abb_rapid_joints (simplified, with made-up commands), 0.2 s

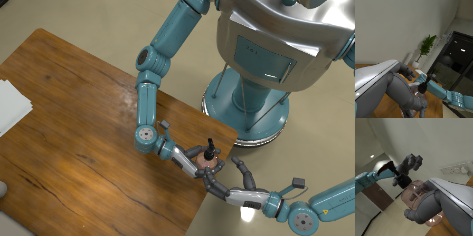R joints 67 18 -46 69 123 -66 5, 553 32 113, -69 72 -13, 72 69 1, 18, tips 16 25 123, 21 64 123, 4 53 124. L joints 121 35 -127 78 29 51 138, 592 51 190, -53 -81 -26, -81 57 -12, 66, tips 15 -6 124, 21 -87 125, 4 -87 125. Torso joints 120. Camera 824 55 950, -35 -21 -91, -51 86 0
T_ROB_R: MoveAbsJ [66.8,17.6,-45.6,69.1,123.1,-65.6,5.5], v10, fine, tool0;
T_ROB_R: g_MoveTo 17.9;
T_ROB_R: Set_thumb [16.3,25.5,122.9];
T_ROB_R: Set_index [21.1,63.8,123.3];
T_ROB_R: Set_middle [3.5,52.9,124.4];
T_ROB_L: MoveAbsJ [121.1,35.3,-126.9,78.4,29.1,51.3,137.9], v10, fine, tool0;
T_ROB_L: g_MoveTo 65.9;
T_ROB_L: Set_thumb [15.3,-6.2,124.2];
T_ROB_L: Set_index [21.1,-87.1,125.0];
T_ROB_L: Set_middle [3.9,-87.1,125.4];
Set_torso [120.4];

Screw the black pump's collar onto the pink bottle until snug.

T_ROB_R: MoveAbsJ [65.7,18.2,-45.5,68.4,121.9,-55.0,5.2], v200, fine, tool0;
T_ROB_R: g_MoveTo 2.5;
T_ROB_R: Set_thumb [18.1,48.2,117.5];
T_ROB_R: Set_index [20.1,54.9,121.1];
T_ROB_R: Set_middle [4.8,44.4,121.0];
T_ROB_L: MoveAbsJ [124.9,46.4,-127.3,90.2,31.4,39.4,135.3], v300, fine, tool0;
T_ROB_L: g_MoveTo 66.6;
T_ROB_L: Set_thumb [15.2,-6.3,124.1];
T_ROB_L: Set_index [20.9,-87.9,124.9];
T_ROB_L: Set_middle [4.0,-87.5,124.9];
